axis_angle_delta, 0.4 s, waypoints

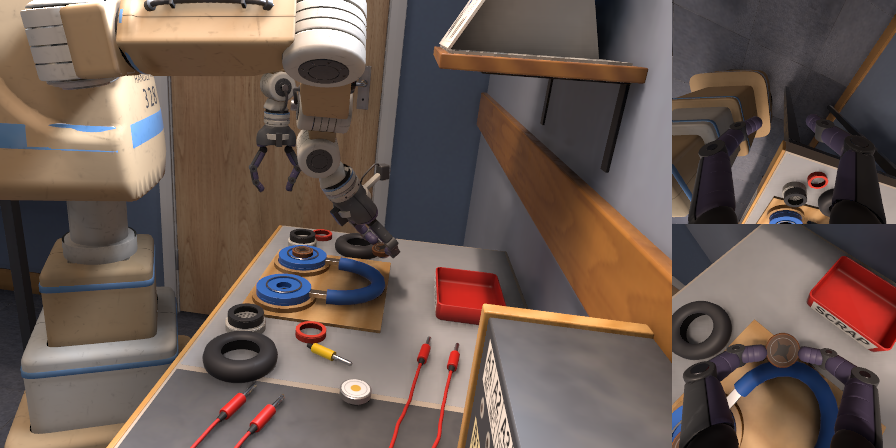R 493 -178 58, 60 13 -79, 21 -98 0, 32, tips 0 -26 130, 0 23 131. L 372 232 59, 0 0 -100, 100 0 0, 51, tips 0 34 146, 0 -34 147. Base. Camera 133 -993 419, 29 89 -34, 96 -29 6

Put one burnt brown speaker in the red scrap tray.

right position: 6.9 -6.2 0.0; rotation: 0.00 -0.02 -1.00 17.4; gripper: 1.8; thumb: 0.0 0.4 -0.2; index: 0.0 -0.6 -0.2
left position: 0.0 0.0 0.0; gripper: 5.2; thumb: 0.0 0.0 0.0; index: 0.0 -0.1 0.0
